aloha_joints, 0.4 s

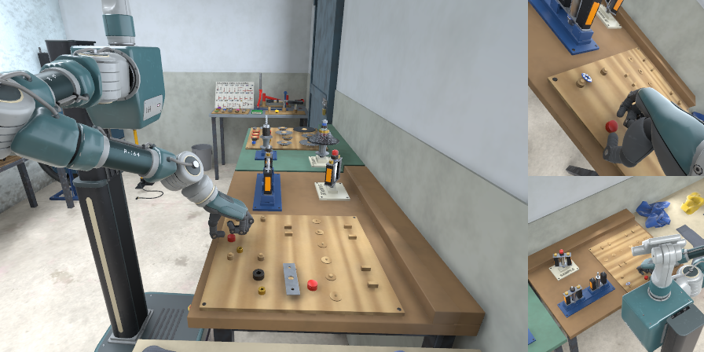R joints 83 85 -122 131 27 -34 55, 377 -240 12, 0 0 -100, 93 38 0, 18, tips 17 24 107, 17 69 108, 7 44 74, -10 40 66, -21 39 60. Torso joints 731. Base. Camera 498 -869 440, -6 92 -38, 100 7 1
[1.451, 1.486, -2.135, 2.287, 0.472, -0.593, 0.961, 0.18, 0.017, 0.024, 0.107, 0.017, 0.069, 0.108, 0.007, 0.044, 0.074, -0.010, 0.040, 0.066, -0.021, 0.039, 0.060, 0.731, 0.000, 0.000, 0.000]

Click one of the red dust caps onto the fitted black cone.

[1.420, 1.464, -2.138, 2.264, 0.417, -0.577, 1.010, 0.18, 0.017, 0.024, 0.107, 0.017, 0.069, 0.108, 0.007, 0.044, 0.074, -0.010, 0.040, 0.066, -0.021, 0.039, 0.059, 0.731, 0.000, 0.000, 0.000]
